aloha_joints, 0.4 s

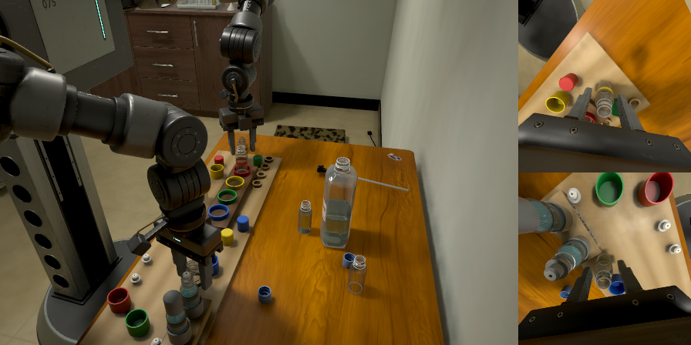R joints 96 37 -122 96 -61 2 74, 527 -311 56, 0 0 -100, -96 27 0, 46. L joints 94 19 -118 110 -63 -5 125, 454 148 55, 0 0 -100, 80 60 0, 46. Torso joints 702. Base. Camera 794 -728 590, -26 79 -55, 95 31 -2
[1.635, 0.329, -2.058, 1.918, -1.108, -0.094, 2.189, 0.42, 1.673, 0.638, -2.134, 1.671, -1.063, 0.036, 1.287, 0.42, 0.702, 0.000, 0.000, 0.000]

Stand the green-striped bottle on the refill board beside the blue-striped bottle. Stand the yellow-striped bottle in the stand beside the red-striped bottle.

[1.633, 0.329, -2.060, 1.918, -1.105, -0.098, 2.188, 0.22, 1.678, 0.635, -2.151, 1.672, -1.046, 0.039, 1.290, 0.22, 0.704, 0.000, 0.000, 0.000]
